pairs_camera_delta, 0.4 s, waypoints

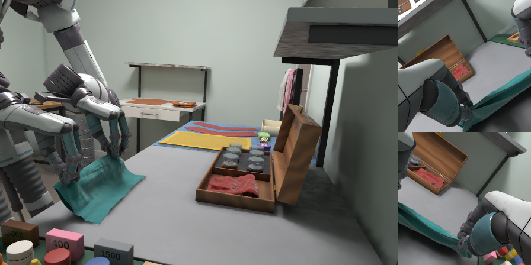R -277 89 585, 24 96 16, 95 -20 -23, 0, tips 21 50 154, 30 67 155, 5 61 155. L -234 51 767, 24 96 12, -93 19 31, 0, tips 21 -47 154, 31 -64 155, 6 -61 154. Camera 1096, 6 -97 -22

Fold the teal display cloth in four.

R: position x=+2 y=-3 z=-1 thumb thumb_x=+1 thumb_y=+17 thumb_z=-6 index index_x=-1 index_y=-12 index_z=-5 middle middle_x=+1 middle_y=-5 middle_z=-2 | L: position x=+1 y=-6 z=-2 rotation rx=+0.1 ry=-0.1 rz=+0.4 thumb thumb_x=+2 thumb_y=-19 thumb_z=-6 index index_x=-1 index_y=+13 index_z=-5 middle middle_x=+0 middle_y=+3 middle_z=-2
